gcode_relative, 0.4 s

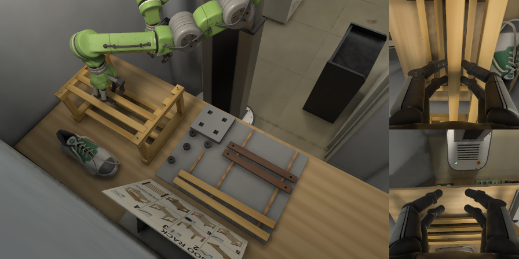R 222 -157 145, 0 0 -100, 0 100 0, 42, tips 18 -29 147, 18 29 147, -18 29 147, -18 -28 147. L 509 -152 188, 0 2 -100, 100 1 0, 22, tips 18 19 147, 18 -19 146, -18 -19 146, -18 20 146. Base. Camera 835 484 1024, -39 -31 -87, -56 83 -4

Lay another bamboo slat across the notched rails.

T2 G91 G1 X0.0 Y0.0 Z0.0 A0.0 B0.0 C0.0 S29.5
T2 M100 (thumb) 0.0 4.4 0.5
T2 M100 (index) 0.0 -4.1 0.5
T2 M100 (middle) 0.0 -4.1 0.4
T2 M100 (ring) 0.0 4.5 0.5
